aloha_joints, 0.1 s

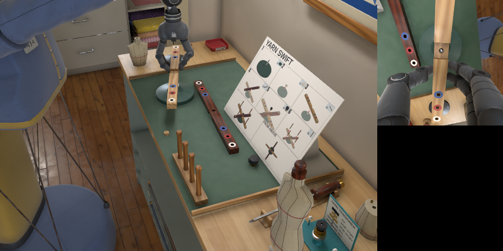R joints 115 1 -106 109 -69 19 13, 579 187 118, -1 -3 -100, -100 -7 1, 26, tips 0 -25 176, 15 24 178, -15 24 177. Torso joints 585. Camera 760 -1192 862, -8 80 -60, 100 8 -2
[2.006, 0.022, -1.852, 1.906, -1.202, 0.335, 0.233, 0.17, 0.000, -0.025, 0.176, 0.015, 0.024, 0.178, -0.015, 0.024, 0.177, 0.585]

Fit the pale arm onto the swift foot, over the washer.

[2.000, 0.020, -1.856, 1.907, -1.201, 0.327, 0.234, 0.07, 0.000, -0.001, 0.166, 0.015, 0.005, 0.171, -0.015, 0.006, 0.171, 0.585]
